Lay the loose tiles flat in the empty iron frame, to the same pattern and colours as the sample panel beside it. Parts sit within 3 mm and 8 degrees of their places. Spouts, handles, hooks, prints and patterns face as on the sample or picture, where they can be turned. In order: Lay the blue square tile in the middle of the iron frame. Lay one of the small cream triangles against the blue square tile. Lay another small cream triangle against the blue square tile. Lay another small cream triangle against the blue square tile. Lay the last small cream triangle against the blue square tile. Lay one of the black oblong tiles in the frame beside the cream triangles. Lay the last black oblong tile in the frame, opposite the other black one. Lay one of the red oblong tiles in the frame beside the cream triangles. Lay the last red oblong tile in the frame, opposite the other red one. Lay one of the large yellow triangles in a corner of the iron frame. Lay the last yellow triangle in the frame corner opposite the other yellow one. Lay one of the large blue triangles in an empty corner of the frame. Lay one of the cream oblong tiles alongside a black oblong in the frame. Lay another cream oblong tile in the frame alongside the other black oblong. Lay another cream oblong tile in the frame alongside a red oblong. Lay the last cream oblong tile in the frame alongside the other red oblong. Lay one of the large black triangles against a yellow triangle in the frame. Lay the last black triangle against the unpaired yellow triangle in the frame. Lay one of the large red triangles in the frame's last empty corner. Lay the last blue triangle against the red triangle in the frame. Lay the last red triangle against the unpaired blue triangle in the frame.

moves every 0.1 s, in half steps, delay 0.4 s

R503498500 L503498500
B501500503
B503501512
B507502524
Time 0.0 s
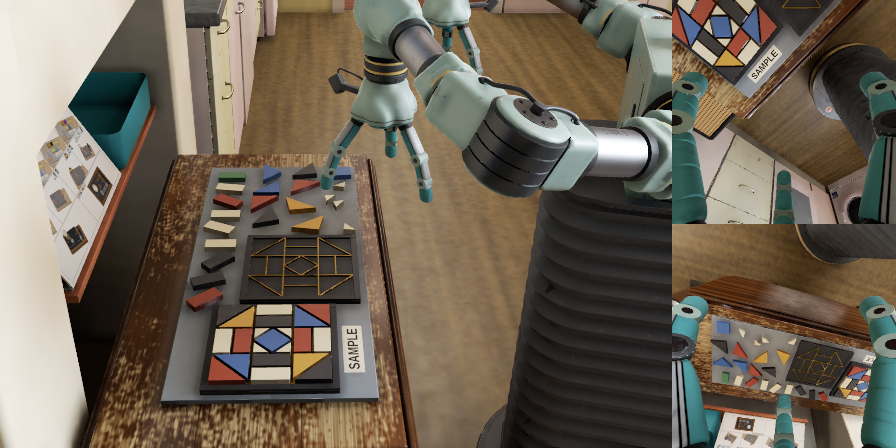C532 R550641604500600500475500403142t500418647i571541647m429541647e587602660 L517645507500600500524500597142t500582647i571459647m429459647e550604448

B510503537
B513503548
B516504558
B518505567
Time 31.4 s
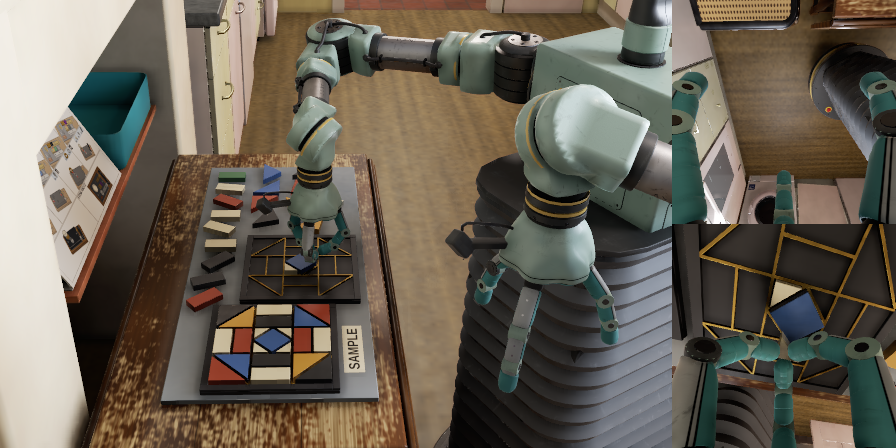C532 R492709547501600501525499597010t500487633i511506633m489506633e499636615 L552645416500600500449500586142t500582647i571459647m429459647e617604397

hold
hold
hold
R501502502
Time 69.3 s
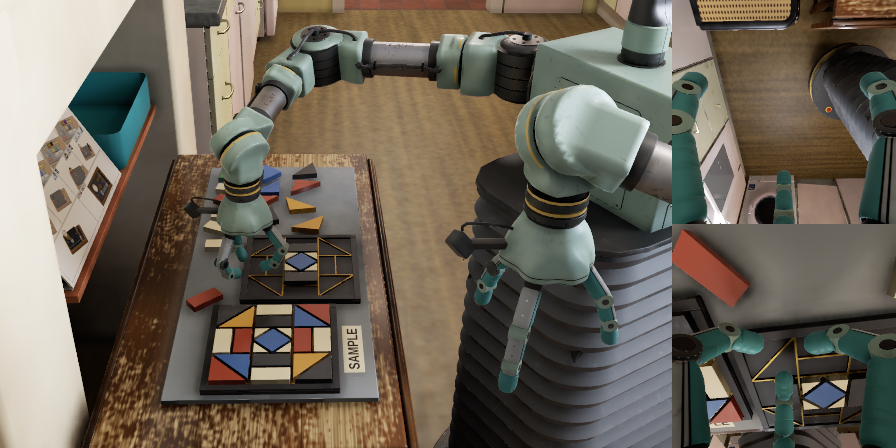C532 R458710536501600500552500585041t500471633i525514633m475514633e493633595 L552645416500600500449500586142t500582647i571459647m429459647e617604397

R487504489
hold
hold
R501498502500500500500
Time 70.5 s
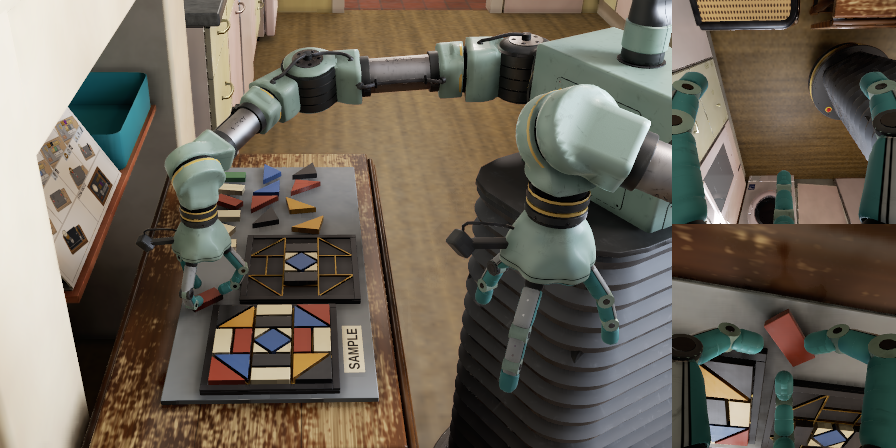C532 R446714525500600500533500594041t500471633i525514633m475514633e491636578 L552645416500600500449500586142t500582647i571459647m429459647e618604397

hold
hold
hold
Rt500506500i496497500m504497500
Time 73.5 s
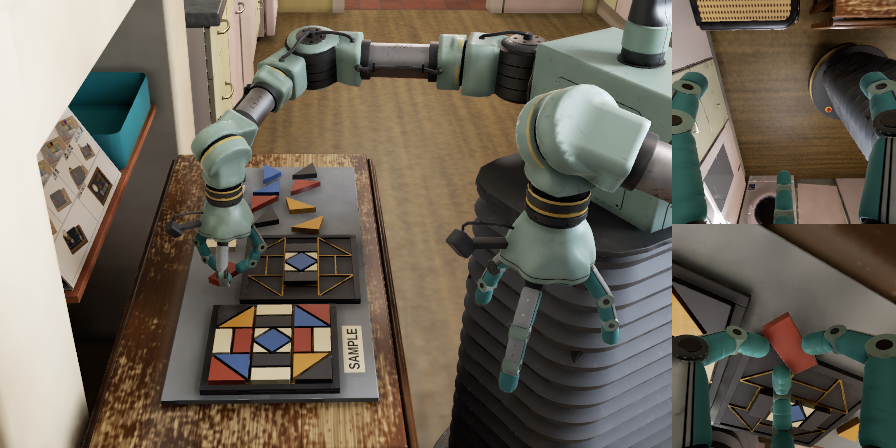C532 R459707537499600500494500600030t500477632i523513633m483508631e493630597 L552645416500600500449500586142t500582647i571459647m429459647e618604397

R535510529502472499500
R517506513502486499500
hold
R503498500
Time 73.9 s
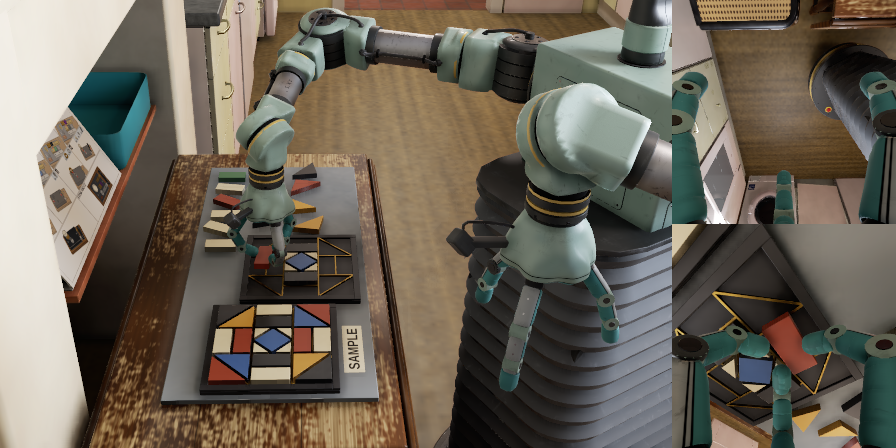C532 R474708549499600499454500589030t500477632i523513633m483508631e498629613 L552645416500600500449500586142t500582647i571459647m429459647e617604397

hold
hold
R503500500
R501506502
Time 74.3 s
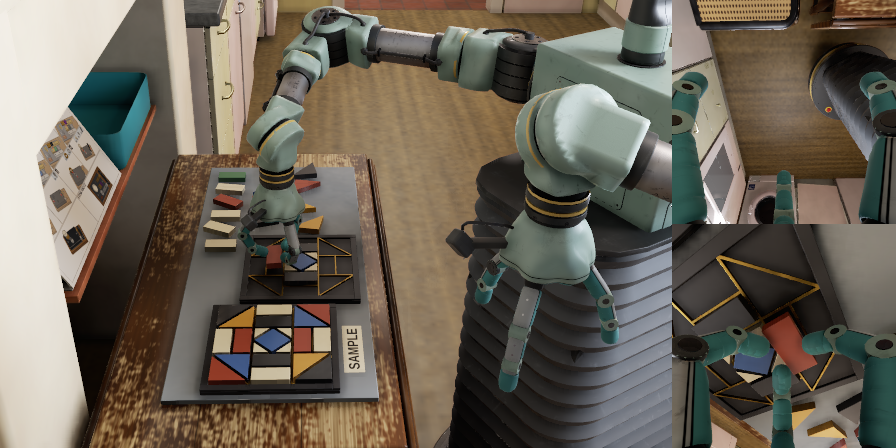C532 R476710551500600500448500586030t500477632i523513633m483508631e499629614 L552645416500600500449500586142t500582647i571459647m429459647e617604397

R501510502500502500500
R501514502
R502512499
R502508499
R502504499
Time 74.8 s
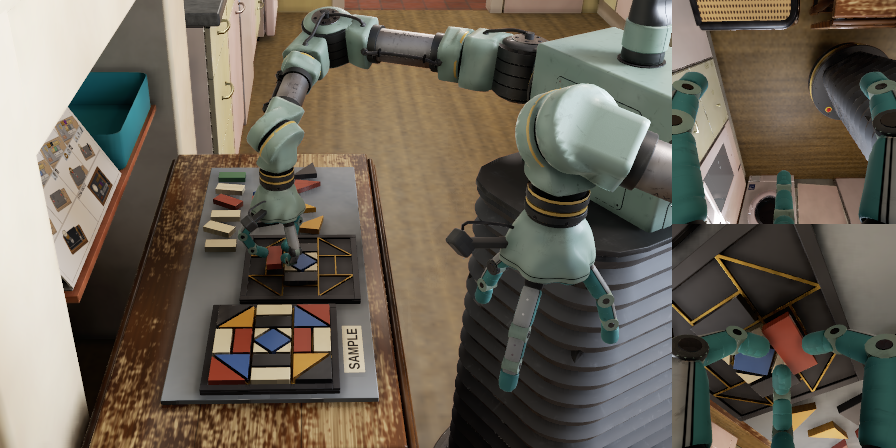C532 R476711551500600500449500586030t500477632i523513633m483508631e499629614 L552645416500600500449500586142t500582647i571459647m429459647e617604397

hold
hold
hold
hold
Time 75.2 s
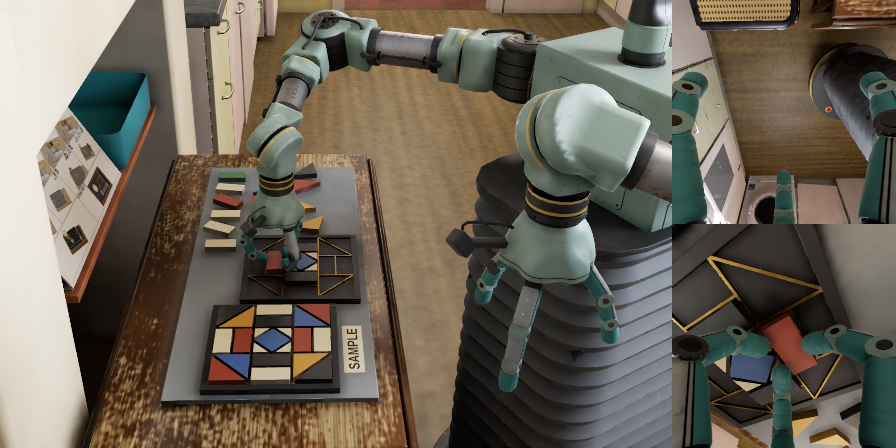C532 R476713551500600500449500586030t500477632i523513633m483508631e499630614 L552645416500600500449500586142t500582647i571459647m429459647e617604397

Rt500499500i496498498m500502500
Rt500497501i499500499m496505501
Rt500495501i501501500m493507502
Rt500495501i502501500m493506502
hold
Rm498501500
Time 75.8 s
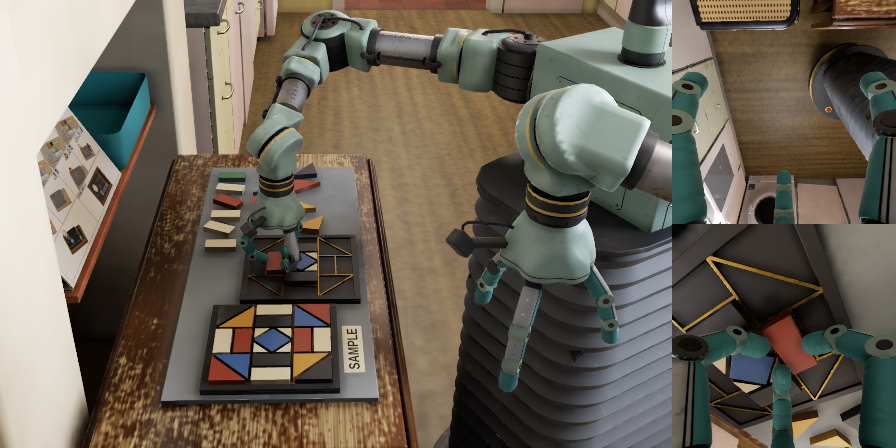C532 R476713551500600500449500586031t500476632i523513633m482509631e498631614 L552645416500600500449500586142t500582647i571459647m429459647e617604397

hold
hold
hold
R501496502
R502488503
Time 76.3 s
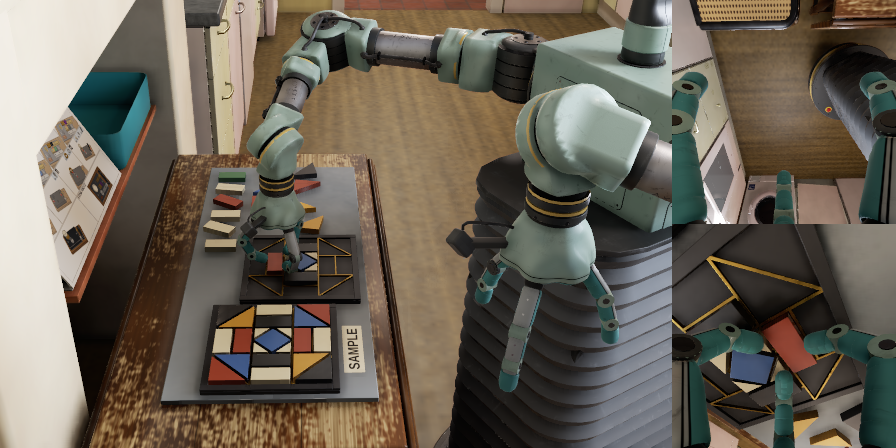C532 R476713551500600500449500586041t500471633i525514633m475514633e498631614 L552645416500600500449500586142t500582647i571459647m429459647e617604397

R499480508500504500500
R492476523500512500500
R481476546498522501500
R467484578500538500500
R456490603500550500500
R446498620500560500500
R441498628500564500500
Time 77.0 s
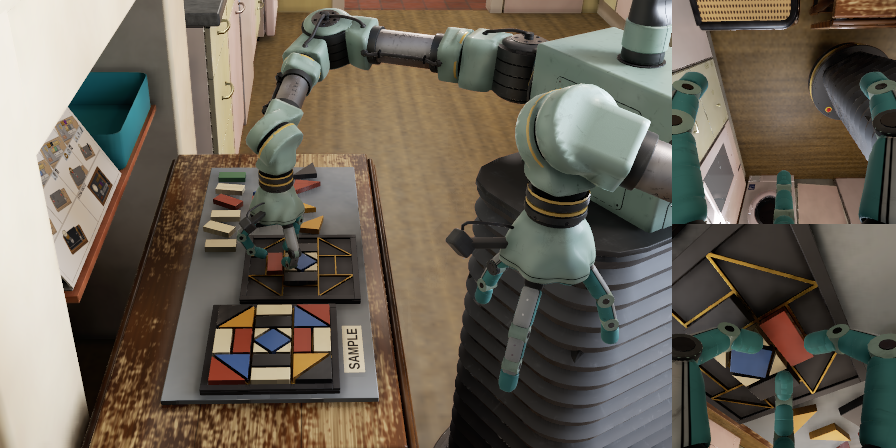C532 R475710553500600500453500588041t500471633i525514633m475514633e500629617 L552645416500600500449500586142t500582647i571459647m429459647e617604397

R441498631500566500500
R441496631501566502500
R444500631501564502500
R444504628501564502500
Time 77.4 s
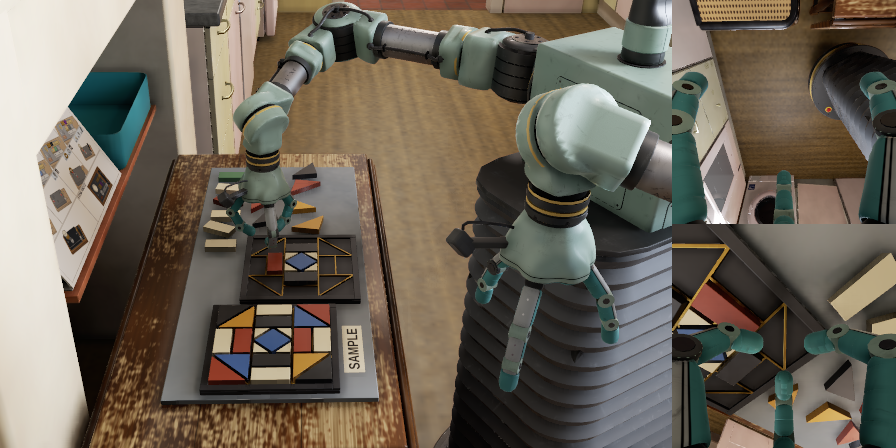C532 R466709571500600500482500598041t500471633i525514633m475514633e507630628 L552645416500600500449500586142t500582647i571459647m429459647e617604397

R451508616500558500500
R457510597500550500500
R470510568501534502500
R483508542501520502500
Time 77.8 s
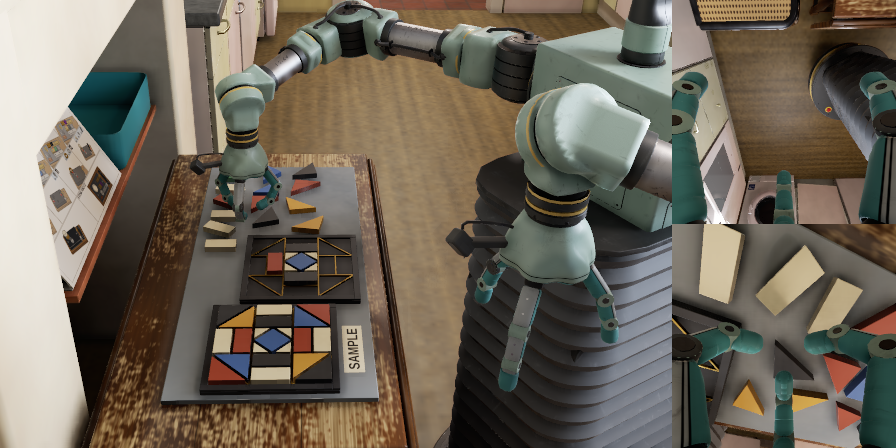C532 R455710595500600500522500597041t500471633i525514633m475514633e511631634 L552645416500600500449500586142t500582647i571459647m429459647e617604397

R493504517501510502500
hold
hold
hold
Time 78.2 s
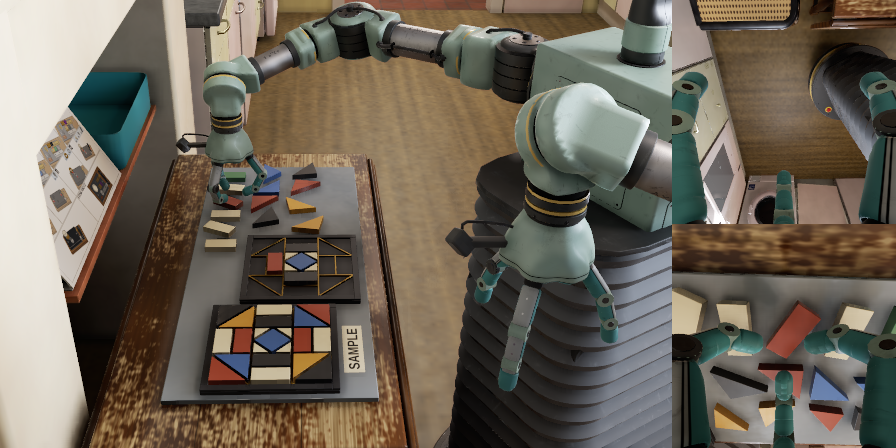C532 R448712611500600499549501587041t500471633i525514633m475514633e512633635 L552645416500600500449500586142t500582647i571459647m429459647e617605397

hold
hold
hold
R503494498
hold
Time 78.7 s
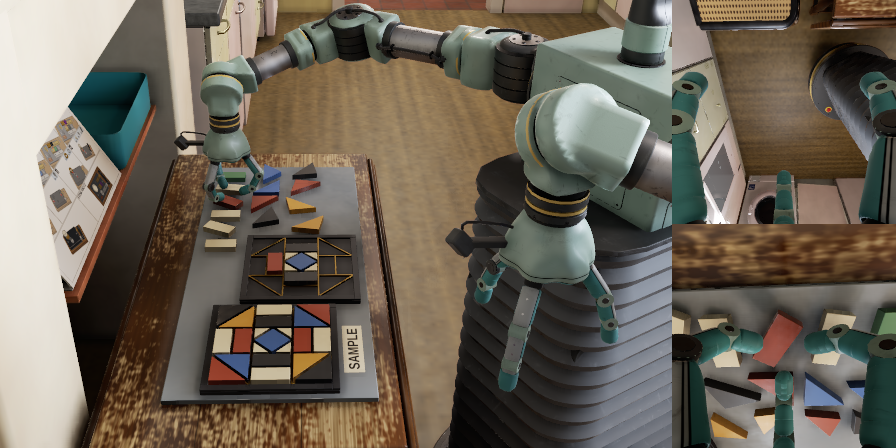C532 R447713613500600500552500586041t500471633i525514633m475514633e511633634 L552645416500600500449500586142t500582647i571459647m429459647e617604397

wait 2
R504504499
R505512497
R505516497
R503512498
R503508500
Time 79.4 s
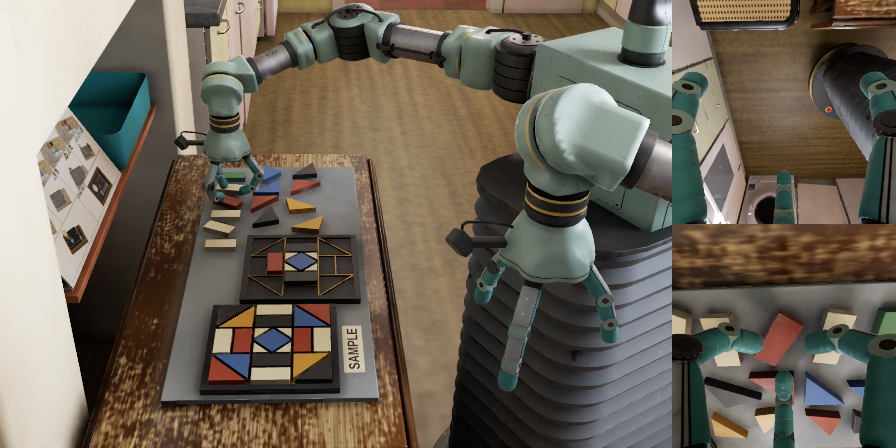C532 R447713612500600500552500586041t500471633i525514633m475514633e511633634 L552645416500600500449500586142t500582647i571459647m429459647e617604397

hold
hold
hold
Rt500506500i496498500m504498500
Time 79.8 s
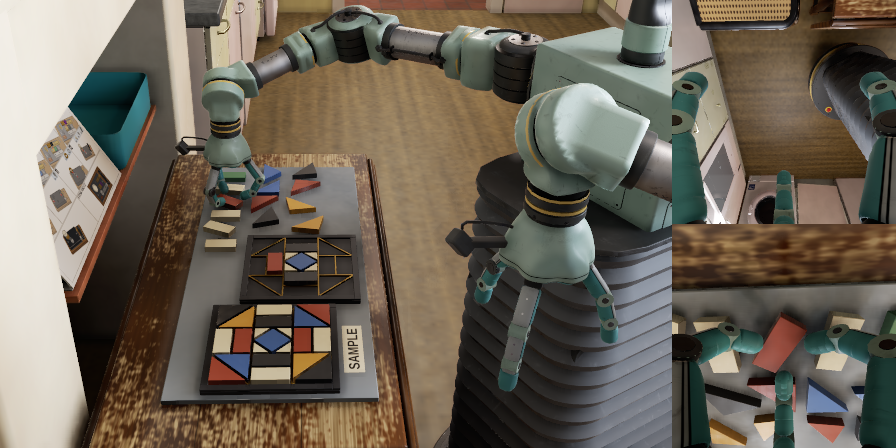C532 R447716612500600500552500586041t500471633i525514633m475514633e511634634 L552645416500600500449500586142t500582647i571459647m429459647e617604397

Ri496497500
Rt500506500i496497500m504497500
Rt500499500i495497500m500499500
Rt500500498i498498498m502498498
Rt500503498i496496497m505496497
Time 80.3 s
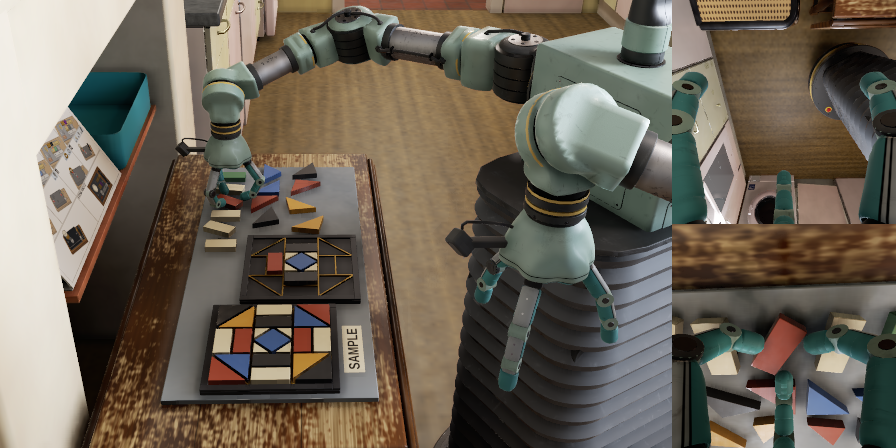C532 R447716612500600500552500586036t500475633i522513633m478513633e511634634 L552645416500600500449500586142t500582647i571459647m429459647e617604397

Rt500504498i498498497
Ri498497498
Rm502497499
R502498499m500497499
hold
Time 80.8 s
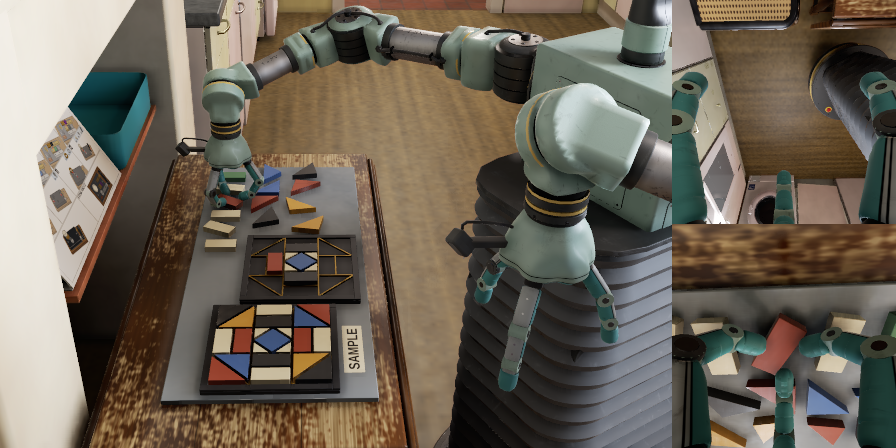C532 R447716612500600500552500586032t500474632i519512632m480512632e511634634 L552645416500600500449500586142t500582647i571459647m429459647e617604397

hold
R502492499
R503486498m500496499
R505478497i500496500e496486498
R510470493500504500500
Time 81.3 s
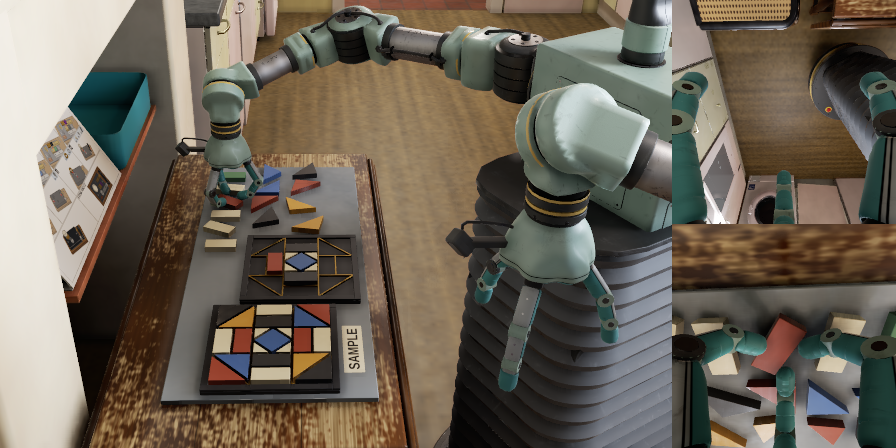C532 R447716612500600500552500586031t500474633i519512631m482512632e511634634 L552645416500600500449500586142t500582647i571459647m429459647e617604397

R522466479500510500500
R536464462500518500500 L504498499
R555466436500530500500i498498498m502498499
R572466414500540500500
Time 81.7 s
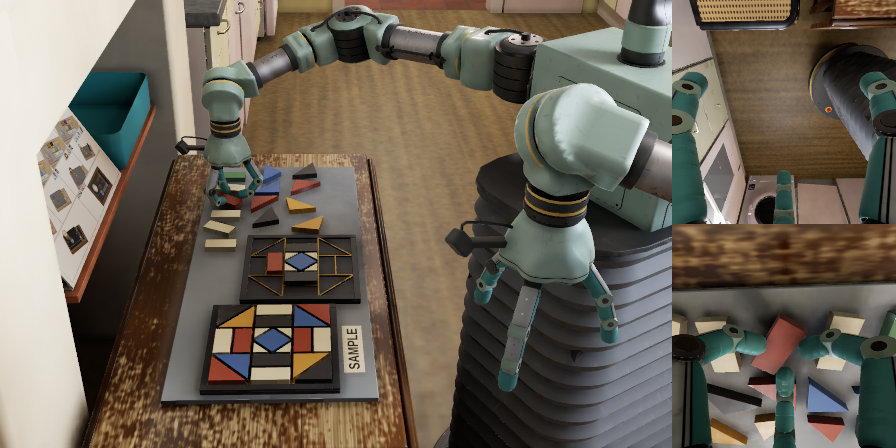C532 R447714612500600500552500586031t500474633i518512632m482512631e511632634 L552645416500600500449500586142t500582647i571459647m429459647e617604397

R586474400502548499500
R594482394500550500500
R594492391500552500500t500506498i498497499m502497499
R595496393499552498500i498498500m502498499
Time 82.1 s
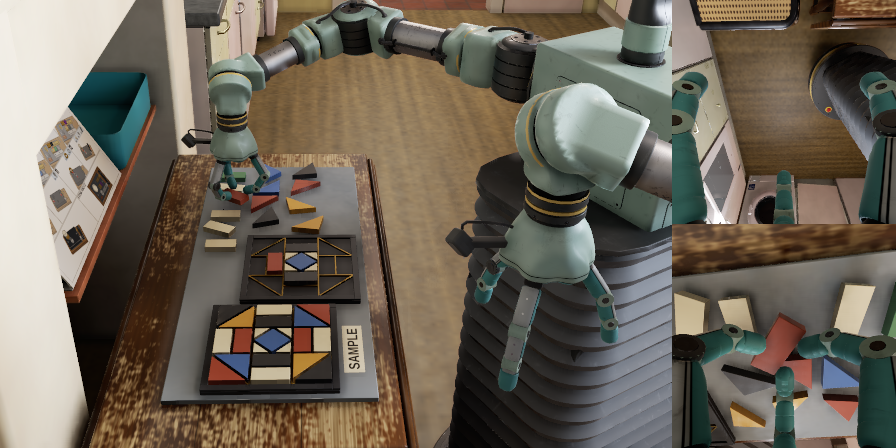C532 R454708604500600500562501578031t500474633i518512632m482512631e514631638 L552645416500600500449500586142t500582647i571459647m429459647e617604397

R594498391499554498500
R580498409499546498500t500503501i498499502m502499502
R548498443i498499502
R519496479t500503501i498499502m502499502
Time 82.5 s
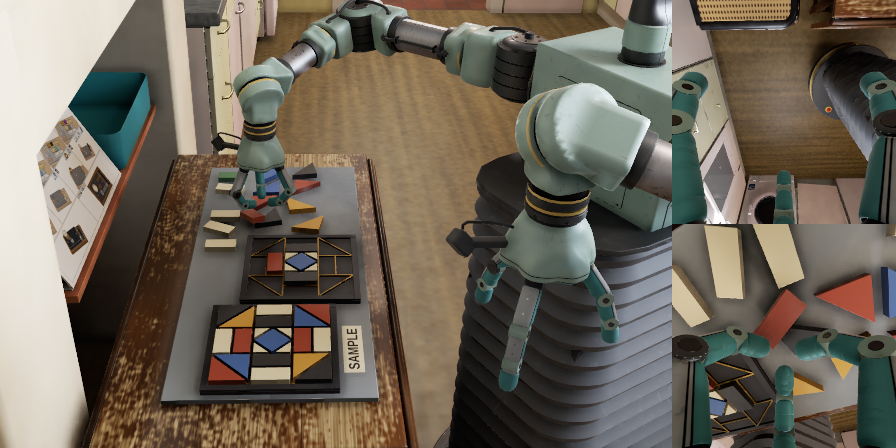C532 R470706586499600500583501556024t500479631i516509630m484510631e514631638 L552645416500600500449500586142t500582647i571459647m429459647e617604397

Rt500504501i497498501m503498501
Rt500504500i496498500m504498500
R503498500500500500500t500504500i496498500m504497500
Rt500501500i501500500m499500500
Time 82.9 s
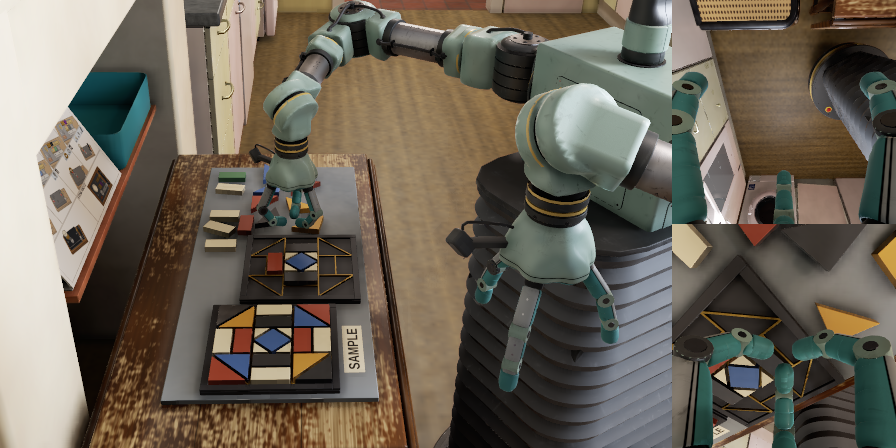C532 R482706571500600500594500535019t500482632i514508632m485509632e511632634 L552645416500600500449500586142t500582647i571459647m429459647e617604397

Ri502501500m499501500
Rm498501500
Rt500499500
hold
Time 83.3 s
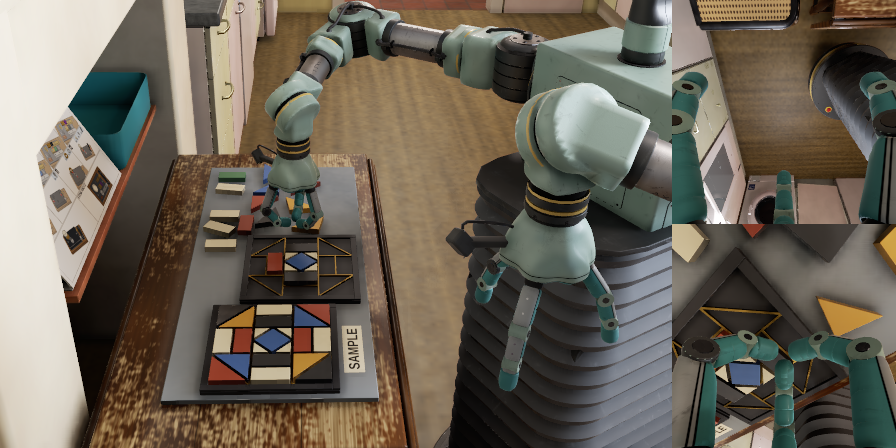C532 R482706571500600500594500534010t500486632i511506632m489506633e511632634 L552645416500600500449500586142t500582647i571459647m429459647e617604397

hold
hold
hold
R501496502
R501498502
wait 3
R501498502t500494500i505503500m495503500
R496498505500502500500t500486502i512507500m488507500
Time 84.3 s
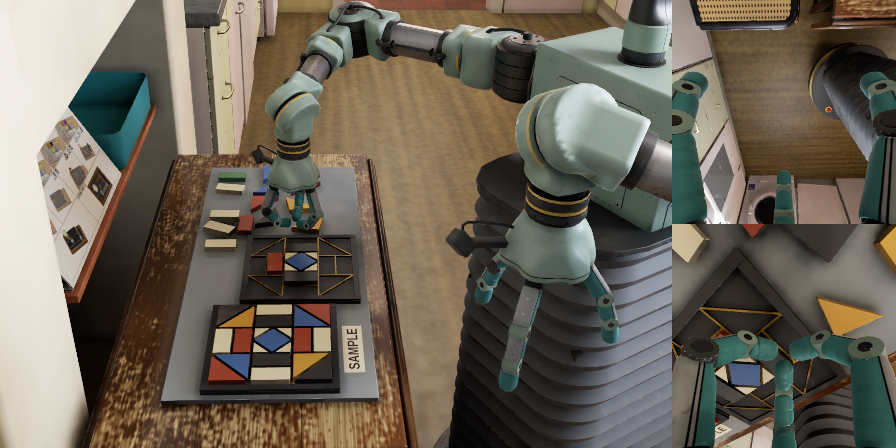C532 R482706571500600500594500534014t500485632i513507632m487507633e511632634 L552645416500600500449500586142t500582647i571459647m429459647e617604397

R480506517500510500500
R462512530500520500500t500492500
R434518549500532500500
R417518562500540500500
R410518567501542502500
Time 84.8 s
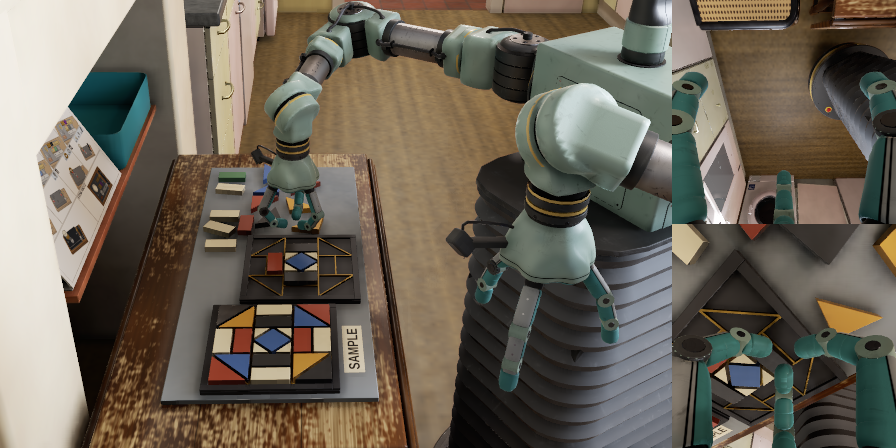C532 R481706572500600500594500533034t500474634i521512632m479512633e511632634 L552645416500600500449500586142t500582647i571459647m429459647e617604397

R421516561501538502500
R444512545501526502500
R465508527500516503500
R485504510
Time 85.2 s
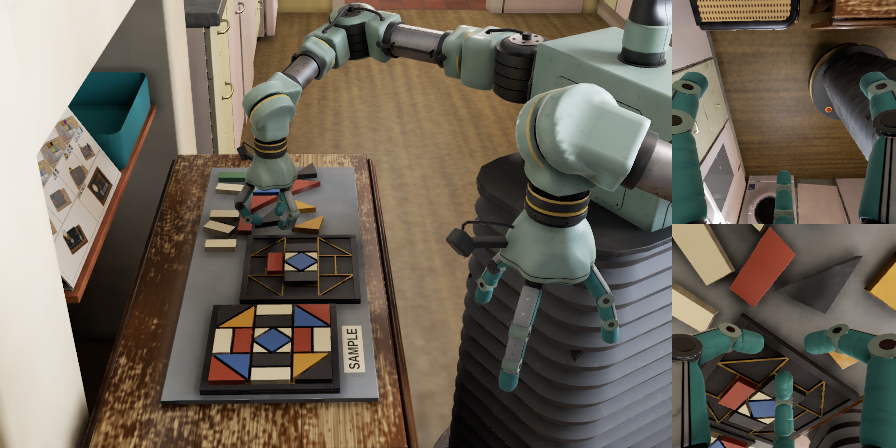C532 R467710582501600500599499511041t500471633i525514633m475514633e511633634 L552645416500600500449500586142t500582647i571459647m429459647e617604397

hold
hold
hold
R503504500500502500500
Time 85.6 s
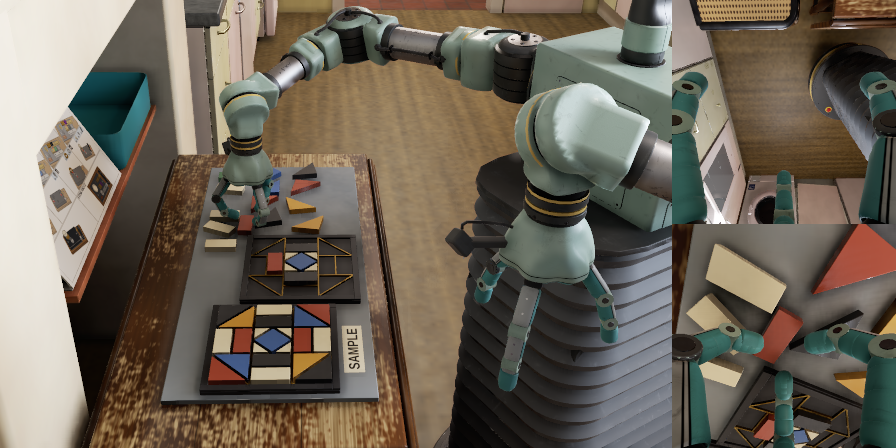C532 R459713588500600500600500499041t500471633i525514633m475514633e511634633 L552645416500600500449500586142t500582647i571459647m429459647e617604397

R504510499
R504514499
R503512498
R502508499
R503504500
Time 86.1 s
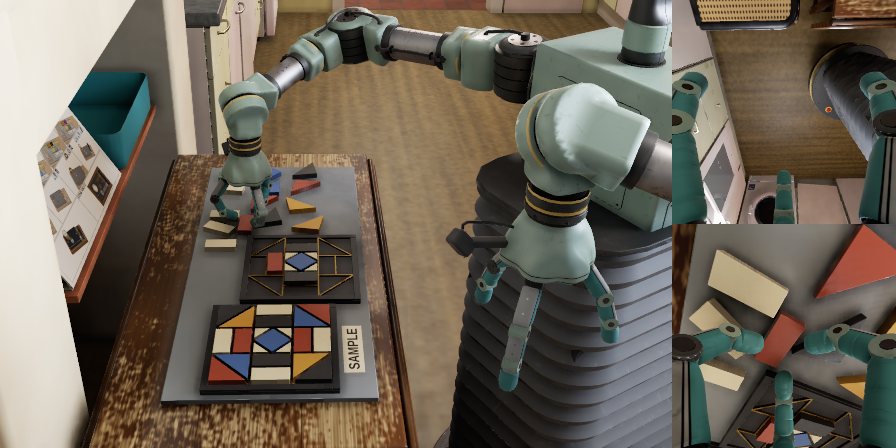C532 R459714588500600500600500498041t500471633i525514633m475514633e510635633 L552645416500600500449500586142t500582647i571459647m429459647e617604397

hold
R503498500
hold
hold
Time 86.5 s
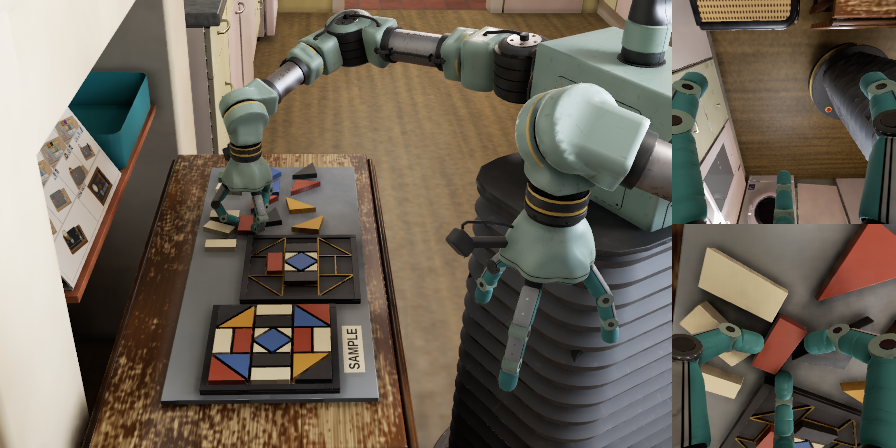C532 R459716588500600500600500498041t500471633i525514633m475514633e510636633 L552645416500600500449500586142t500582647i571459647m429459647e617604397

Rt500507500i496498500m505498500
hold
Ri496498500m505497500
Rt500500499i501500500m504496500
Ri501500500m505496500
Ri499499500m501498499
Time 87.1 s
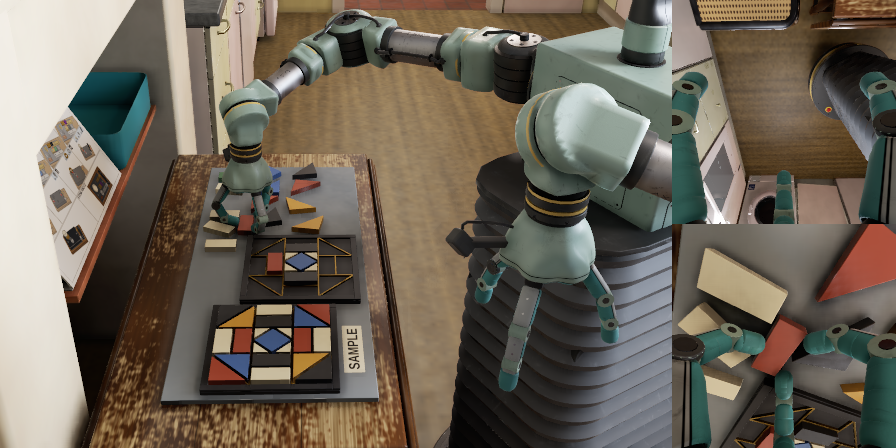C532 R459716588500600500600500498036t500475634i523514633m478514633e510636633 L552645416500600500449500586142t500582647i571459647m429459647e617604397

Rt500503498i496497498m502497497
Rt500505498i494496497m503497496
Rt500504498
Ri497496498m503496498
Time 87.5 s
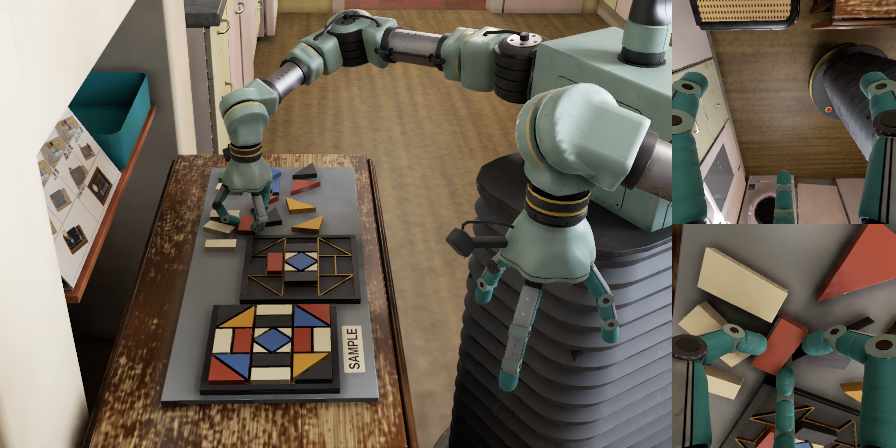C532 R459716588500600500600500498034t500474633i523514633m481512634e510636633 L552645416500600500449500586142t500582647i571459647m429459647e617604397

Ri499496499m502496499
Rm501496499
hold
hold
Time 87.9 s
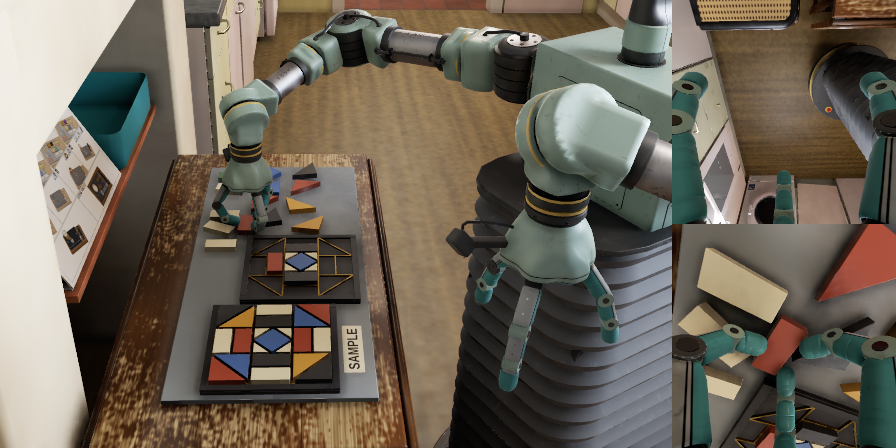C532 R459716588500600500600500498031t500474633i519513632m482513632e510636633 L552645416500600500449500586142t500582647i571459647m429459647e617604397

R503492500
R503486500
R503478498
R507472493
R522466479i500496499m500495499
R542464465500498500500
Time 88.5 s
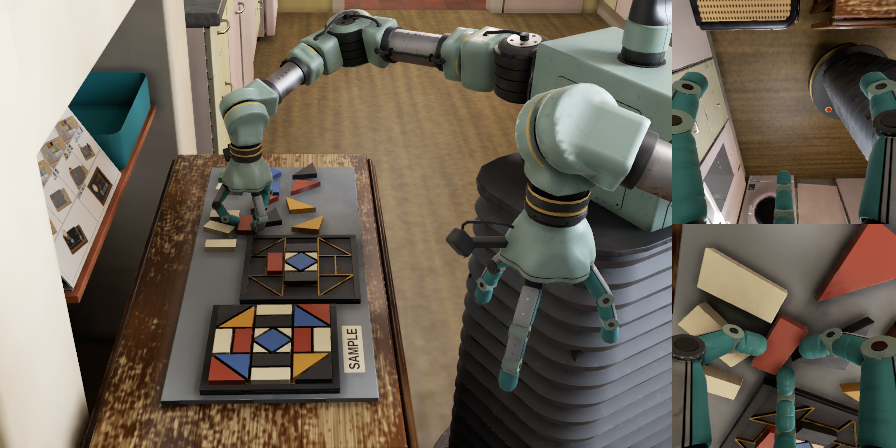C532 R459716588500600500600500498031t500474633i519512632m482512632e510635633 L552645416500600500449500586142t500582647i571459647m429459647e617604397

R564464442
R583468426
R596476411500498500500e486492483
R603484407
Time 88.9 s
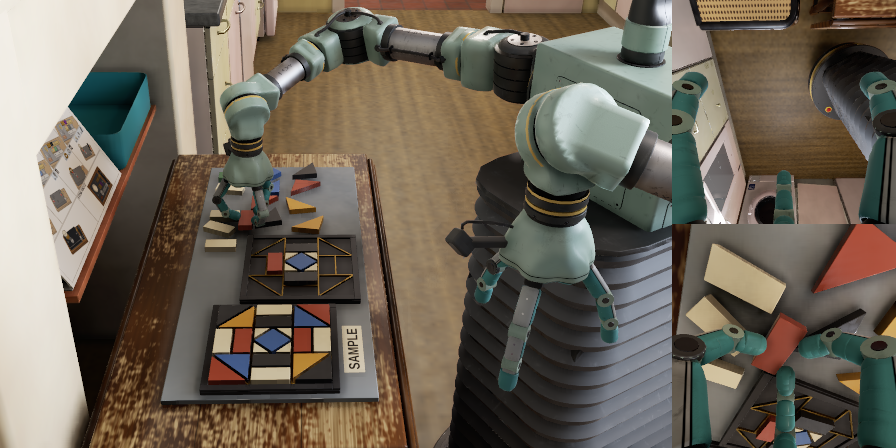C532 R461711586500600500600500498031t500474633i519512632m482512632e511634634 L552645416500600500449500586142t500582647i571459647m429459647e617604397

R606496404
R605504406500498497500
R594510415
R581512427499498498500
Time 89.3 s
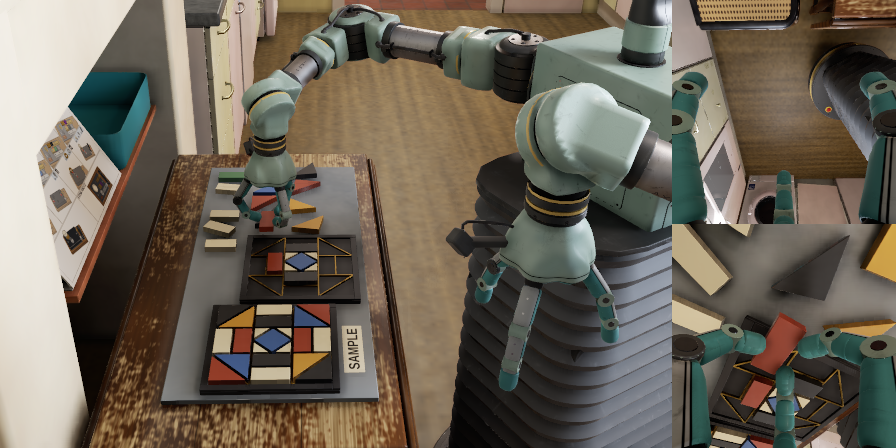C532 R475707573499600500600501499031t500473633i519512632m482511632e510632632 L552645416500600500449500586142t500582647i571459647m429459647e617604397

R557512449
R537510469500498500500
R518504487
hold
